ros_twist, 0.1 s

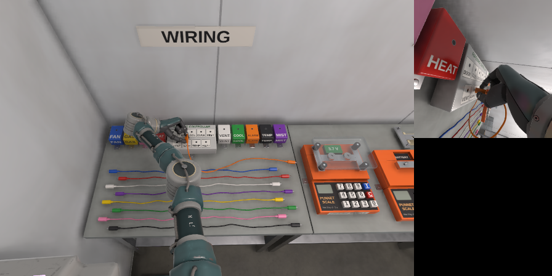R 657 -104 70, -36 -66 -66, 87 -50 2, 1, tips 16 36 123, 16 59 125, 7 45 63, -10 43 55, -22 42 51. Base. Camera 114 -176 910, 54 -2 -84, -2 -100 1

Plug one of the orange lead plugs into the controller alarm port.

twist: {linear: {x: -0.006, y: 0.000, z: -0.022}, angular: {x: -0.01, y: -0.13, z: -0.01}}
gripper: {position: 0.000}
thumb: {thumb_x: 0.000, thumb_y: 0.000, thumb_z: 0.000}
index: {index_x: 0.000, index_y: 0.000, index_z: 0.000}
middle: {middle_x: 0.000, middle_y: 0.000, middle_z: 0.000}
ring: {ring_x: 0.000, ring_y: 0.000, ring_z: 0.000}
little: {little_x: 0.000, little_y: 0.000, little_z: 0.000}
cmd_vel: {linear: {x: 0.000, y: 0.000}, angular: {z: 0.00}}
